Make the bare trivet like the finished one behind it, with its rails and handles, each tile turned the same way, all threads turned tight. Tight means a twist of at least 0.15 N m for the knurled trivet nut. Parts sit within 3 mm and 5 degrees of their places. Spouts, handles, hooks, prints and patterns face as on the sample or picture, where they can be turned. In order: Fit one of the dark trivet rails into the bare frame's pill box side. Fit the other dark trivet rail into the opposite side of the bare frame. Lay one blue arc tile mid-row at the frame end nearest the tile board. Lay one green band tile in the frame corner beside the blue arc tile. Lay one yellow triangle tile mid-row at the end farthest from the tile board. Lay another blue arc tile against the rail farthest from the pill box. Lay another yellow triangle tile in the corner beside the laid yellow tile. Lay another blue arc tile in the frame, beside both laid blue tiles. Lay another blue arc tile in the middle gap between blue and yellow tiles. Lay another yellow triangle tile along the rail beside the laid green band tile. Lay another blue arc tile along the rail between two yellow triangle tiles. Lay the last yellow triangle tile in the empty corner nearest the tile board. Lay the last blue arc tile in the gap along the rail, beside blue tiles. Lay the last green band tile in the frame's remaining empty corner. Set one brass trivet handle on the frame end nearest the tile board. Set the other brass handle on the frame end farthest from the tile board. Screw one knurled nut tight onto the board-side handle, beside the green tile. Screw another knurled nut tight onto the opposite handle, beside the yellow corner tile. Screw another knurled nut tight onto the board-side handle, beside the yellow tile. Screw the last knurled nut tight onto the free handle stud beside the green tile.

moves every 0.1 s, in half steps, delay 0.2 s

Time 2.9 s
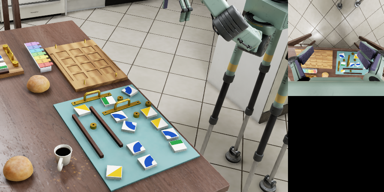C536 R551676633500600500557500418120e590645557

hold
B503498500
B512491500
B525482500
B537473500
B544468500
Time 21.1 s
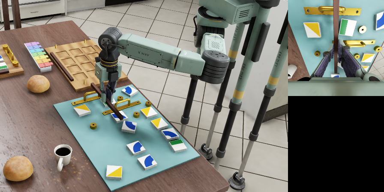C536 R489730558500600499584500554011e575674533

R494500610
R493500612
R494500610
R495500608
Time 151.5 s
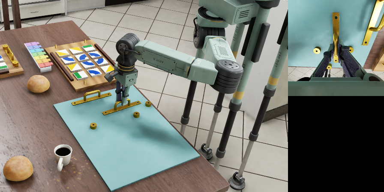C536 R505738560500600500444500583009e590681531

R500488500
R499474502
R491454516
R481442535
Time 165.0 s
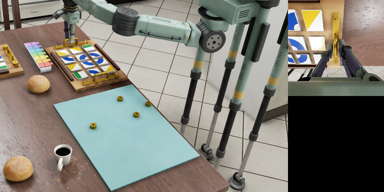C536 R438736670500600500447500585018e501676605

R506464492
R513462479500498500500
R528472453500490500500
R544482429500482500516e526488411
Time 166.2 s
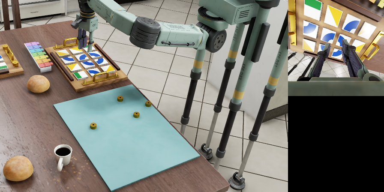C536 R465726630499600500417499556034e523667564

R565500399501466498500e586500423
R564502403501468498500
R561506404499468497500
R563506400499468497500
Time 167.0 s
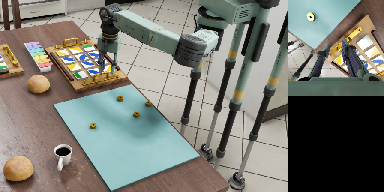C536 R490728592499600500401499516034e563666538

R549526423499476497500
R542530435498482499500
R527530459500492500500
R514528477
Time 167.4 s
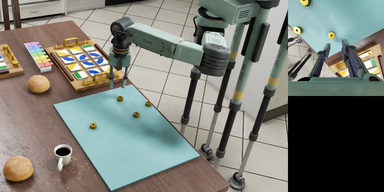C536 R501733576500600500400500499034e580669533

R506520492
hold
R500502500
hold
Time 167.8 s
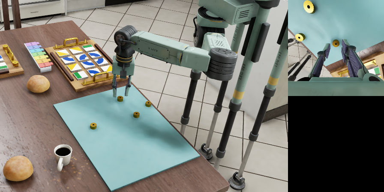C536 R503737573500600500400500498034e584671532

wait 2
R500506500
R500512500
R500522500
R500524500
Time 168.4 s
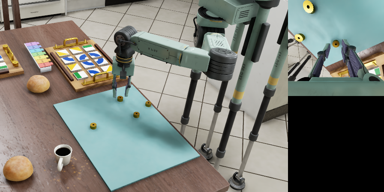C536 R503739573500600500400500498034e583672532

R500522500
R500514500
hold
hold
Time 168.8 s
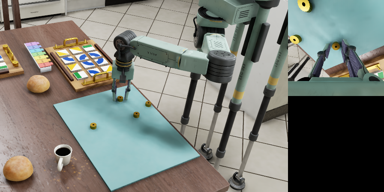C536 R503743573500600500400500498034e583673532

R500500500500498500485
hold
hold
hold
hold
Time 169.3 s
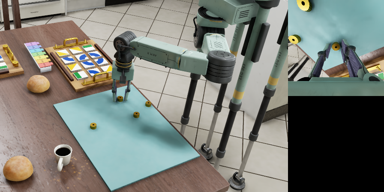C536 R503743573500600500400500497023e583673532

hold
R500500500500500500495
hold
hold
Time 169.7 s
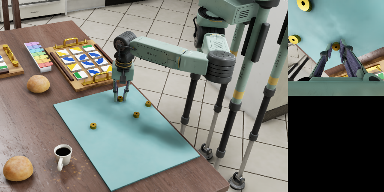C536 R503743573500600500400500497022e583673532

hold
hold
R500488500
R497476501
R489454506500494500500
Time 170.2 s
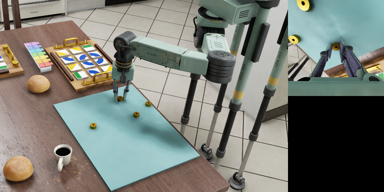C536 R503741573500600500400500497022e583673532

R475442514500486500500
R448440526500476500500
R427452537500470500500
R409470547500468500500e397480529
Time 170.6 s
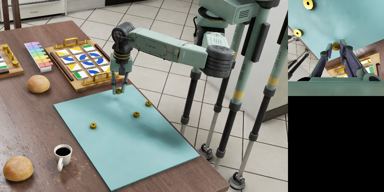C536 R495730577500600500401500484022e578667534

R407488548500468500500e396492533
R407502548500468500500
R410508545499470502500
R423516540499474502500
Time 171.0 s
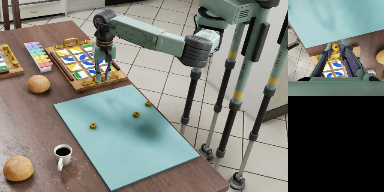C536 R476728586501600500407501463022e556664540

R440520531499478502500
R462522519
R479522509499496502500
R492516503
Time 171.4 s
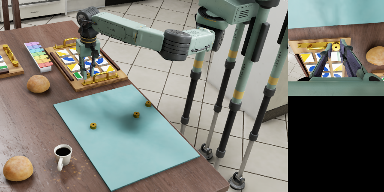C536 R465732592501600500413501452022e543665547

hold
R500502500
R501500498
hold
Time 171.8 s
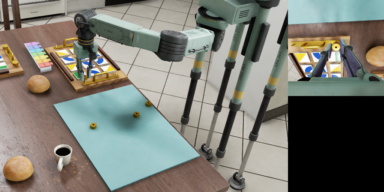C536 R465733592500600500413500451022e542666547

hold
R500500500
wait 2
R500502500
R500506500
R500510500
R500512500
R500512500
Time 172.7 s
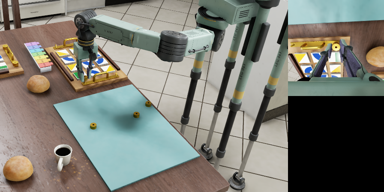C536 R465735592500600500413500451022e542667547

R500512500
R500510500
R500510500
R500508500
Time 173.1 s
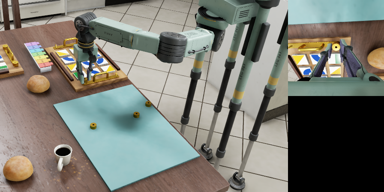C536 R464737592500600500413500451022e542668547

hold
R500500500
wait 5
R500500500500530500500
R500500500500562500500
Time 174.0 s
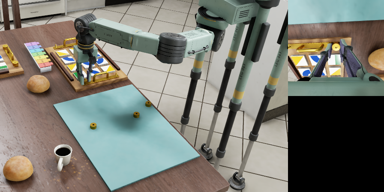C536 R464738592500600500412500453022e542668547

R501500498500590500500
R501500498500606500500
R501500498500616500500
R500500500500618500500
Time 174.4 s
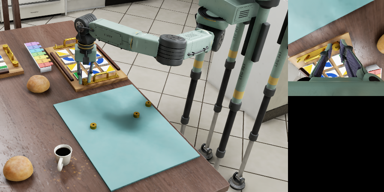C536 R464738592500600500401500517022e542671546

R500500500500616500500
R500500500500620500500
R500500500500620500500
R500500500500618500500e496520498
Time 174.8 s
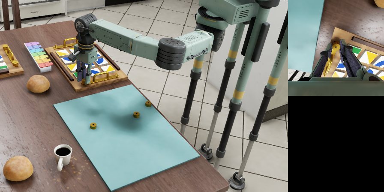C536 R464738592500600500438500578022e542674545

R500500500500618500500
R500500500500618500500
R500500500500618500500
R500500500498616499500
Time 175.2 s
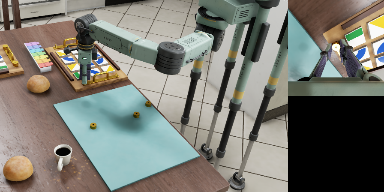C536 R464738592500600500517500599022e542678545

R500500500498618499500
R500500500500618500500
R500500500500618500500
R500500500500618500500e498516499
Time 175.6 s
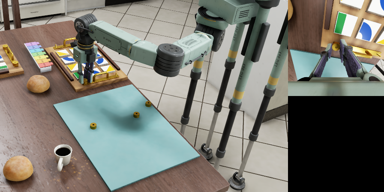C536 R464738592500600500589500546022e541680545

R500500500500620500500
R500500500500618500500
R500500500500618500500
R500500500500620500500
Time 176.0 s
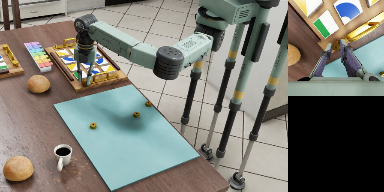C536 R464738592500600500597500475022e541682544

R500500500500620500500
R500500500500616500500
R500500500500616500500
R500500500500616500500
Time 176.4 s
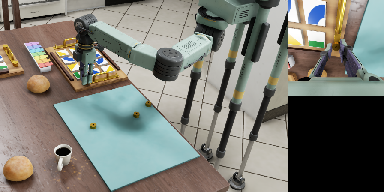C536 R464738592500600500547500411022e541684544

R500500500500602500500
R500500500500584500500
R500500500500550500500
hold
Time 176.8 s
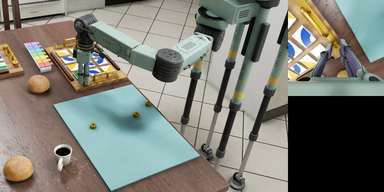C536 R464738592500600500476500403022e541685544

hold
R500500500500500500500
R500500500500496500510
R500500500500470500505e497506501
R500500500500440500500
